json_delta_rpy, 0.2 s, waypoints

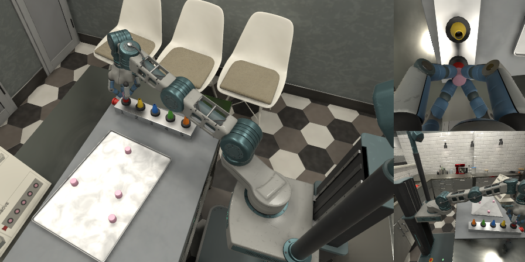R 714 -260 110, 8 3 -100, 79 61 8, 17, tips 0 -19 156, 17 0 157, 0 17 157, -18 0 157. Base. Camera 228 496 993, 13 -59 -79, -96 -28 5

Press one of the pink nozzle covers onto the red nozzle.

{"arm": {"position": {"x": -0.1, "y": 0.0, "z": -8.1}, "rotation": {"roll": 0.2, "pitch": 0.6, "yaw": 0.0}, "grip": 0.01, "thumb": {"thumb_x": 0.0, "thumb_y": 17.0, "thumb_z": -9.0}, "index": {"index_x": -30.9, "index_y": 0.0, "index_z": -20.2}, "middle": {"middle_x": 0.0, "middle_y": -30.9, "middle_z": -21.0}, "ring": {"ring_x": 30.0, "ring_y": 0.0, "ring_z": -19.4}}, "base": {"forward": -0.1, "left": 0.0, "turn_left": 0.0}}
